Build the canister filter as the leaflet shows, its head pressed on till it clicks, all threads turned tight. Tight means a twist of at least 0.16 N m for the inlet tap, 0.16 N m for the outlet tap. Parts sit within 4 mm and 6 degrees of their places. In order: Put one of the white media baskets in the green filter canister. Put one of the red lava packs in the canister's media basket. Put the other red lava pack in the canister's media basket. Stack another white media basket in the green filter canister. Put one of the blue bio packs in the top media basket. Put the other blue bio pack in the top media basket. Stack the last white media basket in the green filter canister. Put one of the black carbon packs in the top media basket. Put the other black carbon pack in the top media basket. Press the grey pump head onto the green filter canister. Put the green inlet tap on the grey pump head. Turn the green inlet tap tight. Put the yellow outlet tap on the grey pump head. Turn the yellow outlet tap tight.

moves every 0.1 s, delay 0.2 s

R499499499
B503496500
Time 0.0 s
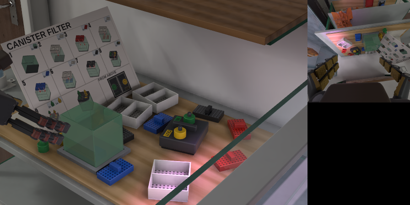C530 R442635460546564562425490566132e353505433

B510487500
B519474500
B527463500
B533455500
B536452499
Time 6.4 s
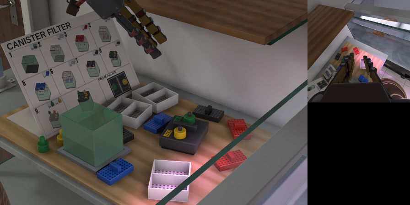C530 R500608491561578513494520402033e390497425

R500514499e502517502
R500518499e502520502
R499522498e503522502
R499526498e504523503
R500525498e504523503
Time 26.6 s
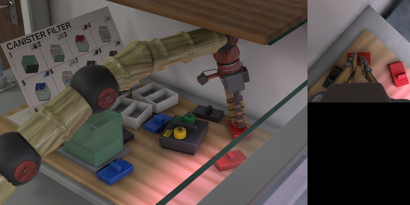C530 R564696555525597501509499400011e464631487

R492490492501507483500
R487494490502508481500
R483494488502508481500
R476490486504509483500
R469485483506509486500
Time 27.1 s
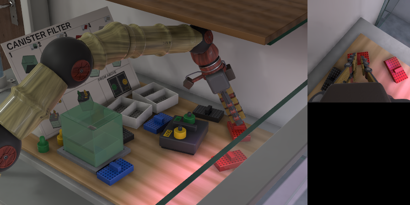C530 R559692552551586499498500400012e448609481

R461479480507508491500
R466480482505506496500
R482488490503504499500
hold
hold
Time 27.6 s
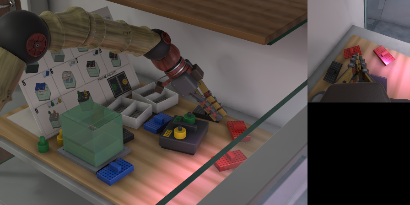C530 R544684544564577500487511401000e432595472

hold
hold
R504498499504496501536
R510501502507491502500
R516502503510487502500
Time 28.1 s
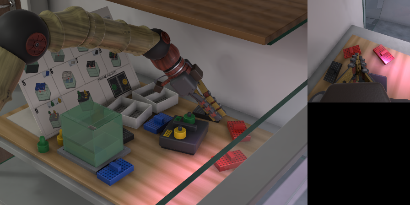C530 R545685545563578501488512401000e433595472

R517501504512484501500
R516500503512485501500
R514498503511487500500
R512498503510489500500
R510498502508492499500
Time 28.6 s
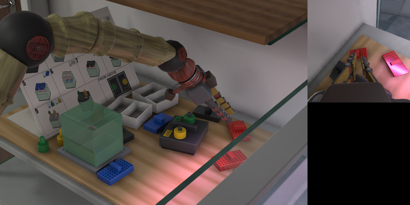C530 R553687547557577529510529405023e437593465

R507498500506494499500
R504499499
R502499499502498499500
hold
hold
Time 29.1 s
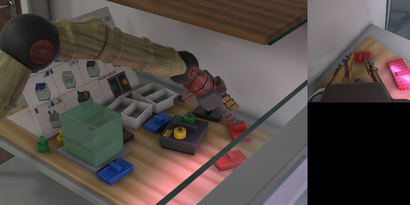C530 R556687548555573541519537409036e440594462

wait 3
R500498499
R500497500
hold
R500498499
hold
hold
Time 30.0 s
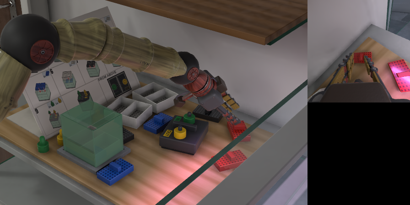C530 R556687549555572541520537409036e440594462

R503502501496501503500
R507506504492501506500
R511509507488502508500
R512509506486503508500
R511507505486503508500
R509505503488502508500
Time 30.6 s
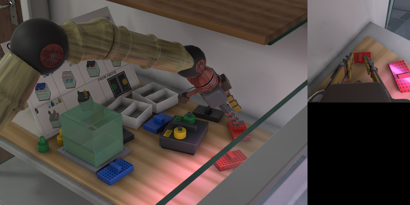C530 R559690551549581531515527405036e447601469

R508505503489502509500
R506506502489502509500
R504503502489501509500
R501499501490501509500
R497494499493500508500
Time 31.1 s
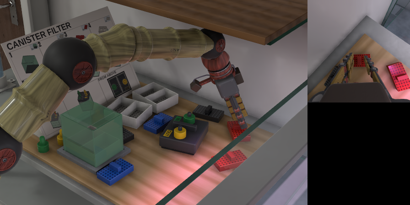C530 R564694553536593510509508401036e458617481

R494495497496500507500
R495500496498500504500
R497508497
R499511498500500501500
R500507499
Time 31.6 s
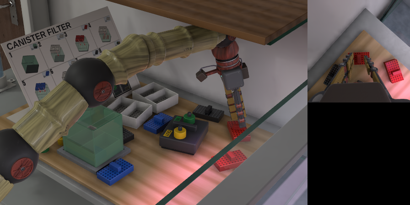C530 R563693553525597501508499400036e463627485

R500501498
hold
hold
R499499498500500500464
hold
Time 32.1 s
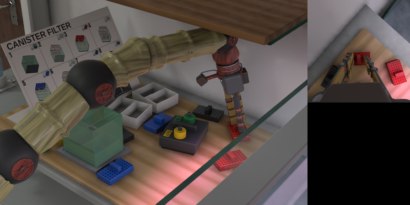C530 R563696553524597502508500400036e463628485

hold
hold
hold
hold
hold
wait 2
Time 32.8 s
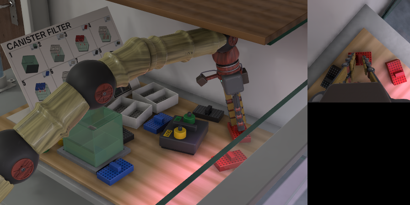C530 R563697553524597501508500400015e463628485

hold
hold
hold
hold
hold
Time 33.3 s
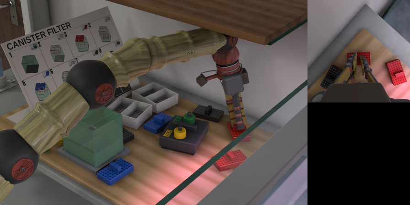C530 R563697553524597501508499400011e463628485

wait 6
R498492497500501497500
R498486497500502493500
R497485496499505488500
R495491494499507484500
R490497492500508482500
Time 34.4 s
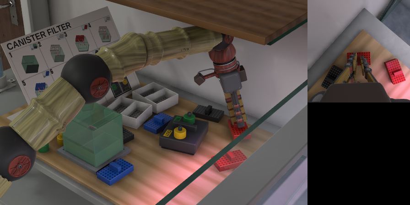C530 R562693552533594500504498400011e459621484

R484495491501509481500
R476489487503509482500
R468484484505509485500
R460478481507509490500
R455475479508508495500
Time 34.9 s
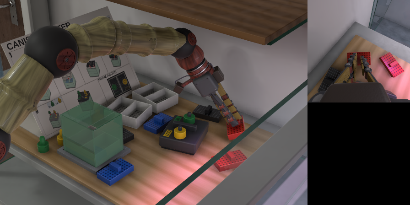C530 R553690548560580496490503401011e441602478

R453473479508508500500
R452473479507507503500
R451473481506507505500
R450474482505507507500
R449474484504508509500
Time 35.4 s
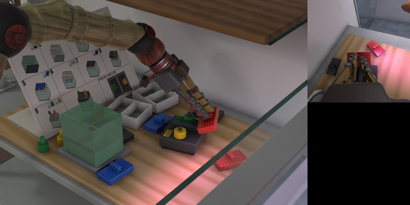C530 R530677538562579499478516404011e422586463

R449475485503509510500
R448477486502509511500
R446479487500509512500
R444482488499510513500
R443485489499511513500
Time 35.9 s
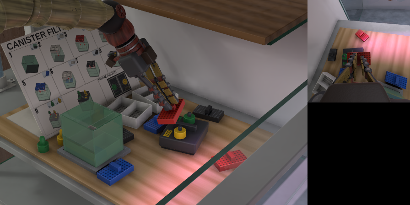C530 R504665532549587495462517409011e409579452

R443487490499511513500
R443489490499511513500
R444493490498511513500
R447497490498510512500
R458502493499508510500
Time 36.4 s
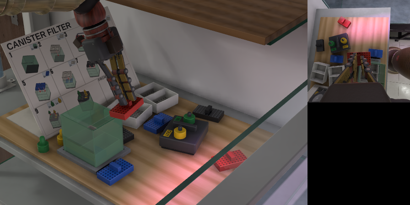C530 R475660527529595487443506418011e402576447

R472505495500506507500
R486505497
hold
hold
R499498499500500501500
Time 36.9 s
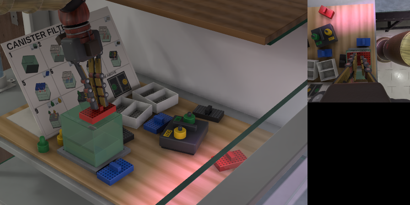C530 R463662525519597484436500423011e400575445

hold
hold
R500498498
hold
R501498498
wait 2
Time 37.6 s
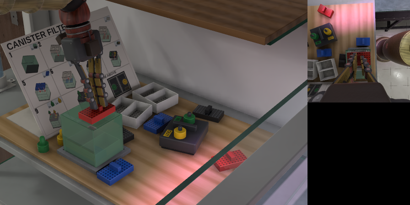C530 R463662525518597484436500423011e400575445

hold
R500508499
R501520499
R501532499
R501535499501500500500
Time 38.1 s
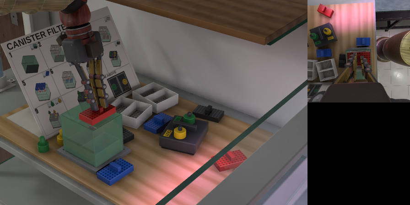C530 R463664525518597484436499423011e400575446

R500534498
R499528498
R499521498
R499515499
R500511499
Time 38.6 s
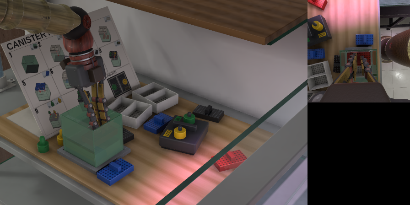C530 R463681525518597484436500423011e402577449

R500511499
R500512499
R500514499
R500513498
R500511499
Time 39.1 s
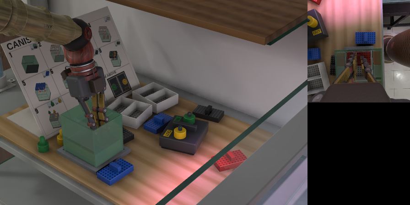C530 R463689525518597484436500423011e404579452

R500507498
R499504499
hold
hold
hold
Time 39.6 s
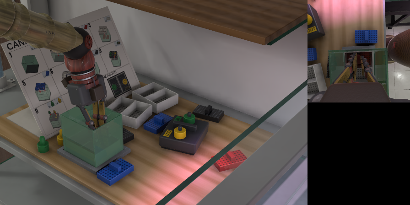C530 R463693525518597484436500423011e405579453

R500499498500500500516
hold
hold
hold
hold
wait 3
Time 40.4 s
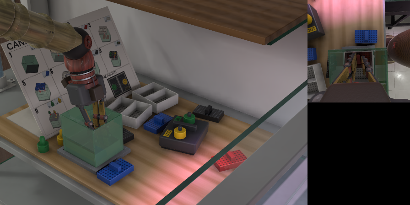C530 R463693525518597484436500423023e404579453

hold
hold
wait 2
R500486499
R500471499
R500454499
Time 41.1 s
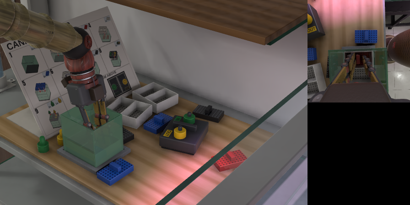C530 R463692525518597484436499423027e404579453

R500447498500500500509
R501446498
R505453498501501500500
R519471496504503498500
R535488493507506496500
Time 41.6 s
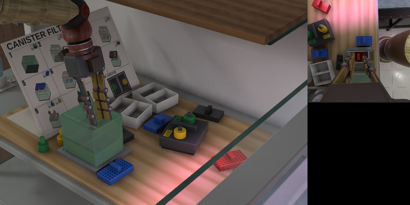C530 R464669525519597485436501423029e401576446

R548503490510507494500
R554509490512508493500
R556512489513508493500
R556513489513508493500
R556514489513508493500
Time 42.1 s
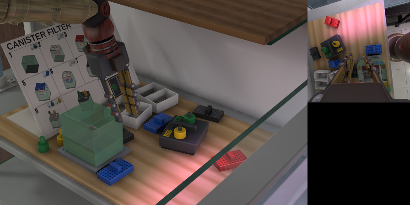C530 R487669521526597499428519433036e404576443

R556515490513508493500
R556516490513508493500
R556516490514508493500
R555515490514508494500
R555515489514508494500
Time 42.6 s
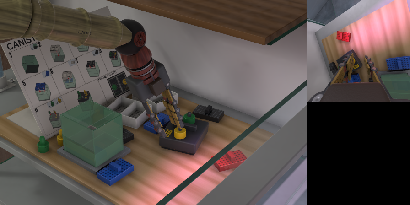C530 R515677517536592515422539450036e412578443

R554516489514507495500
R551514490514507495500
R541511492511505496500
R528507494508504497500
R514502497
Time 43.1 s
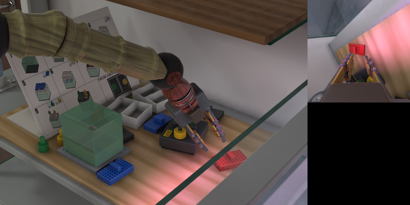C530 R541685512545584530421553470036e425583444

hold
R499499499
hold
hold
hold
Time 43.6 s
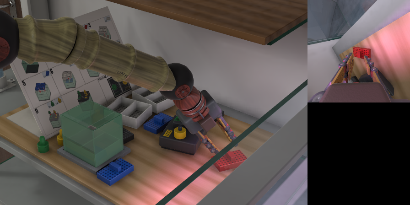C530 R544686511547582532421555473036e427584444

R499499500
R498499501
hold
hold
R500498500
hold
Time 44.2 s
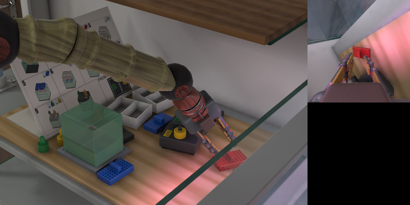C530 R544686511547582532421555473036e427584444

hold
R502502500500499505500
R506505502499498511500
R510508504498497517500
R512508505498497520500
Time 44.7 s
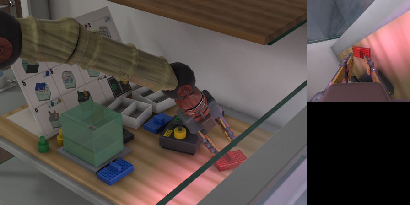C530 R545688512541585532418550472036e431586446

R510509504498497520500
R509509504499497518500
R506507503498498516500
R505504503497498515500
R503499504495498514500
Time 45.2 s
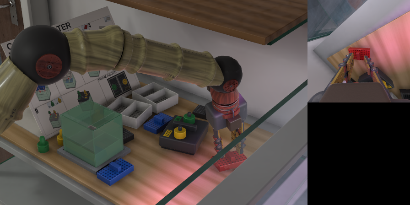C530 R550693514510595530408520467036e451597452

R503497504494498512500
R501502503495499508500
R499509501497500505500
R498509500
R499506499500500500464
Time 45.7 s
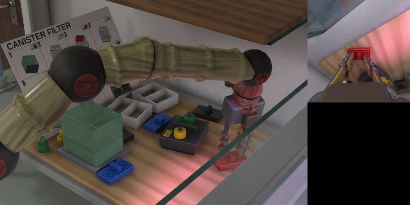C530 R552695516491597523407500464036e463608457

hold
hold
hold
hold
hold
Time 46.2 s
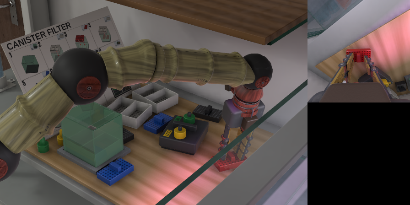C530 R552696516492597523407500464034e463609458

R498500500
hold
hold
hold
hold
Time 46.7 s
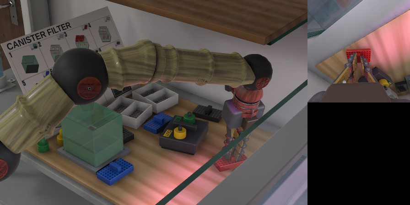C530 R552697516492597522407500464012e463609458

hold
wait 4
R495491499501499500500
R489484498503499500500
R475479495506497498500
R460480493508495497500
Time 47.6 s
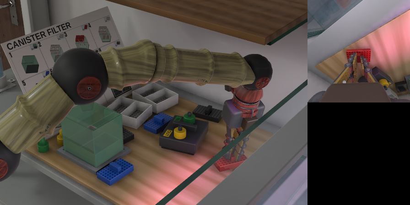C530 R551695516491597523407500463011e461607457

R449479495507493497500
R447477499505493499500
R448475504502492500500
R449472507500492501500
R450469509498492502500
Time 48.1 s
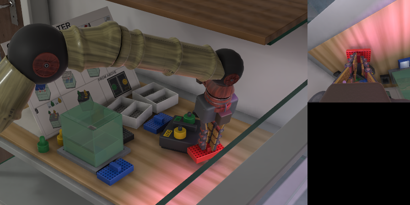C530 R530685515493594533411509455011e441590448

R451468511497492502500
R451469512496492503500
R450470512496493503500
R449473512496492502500
R448476512497492501500
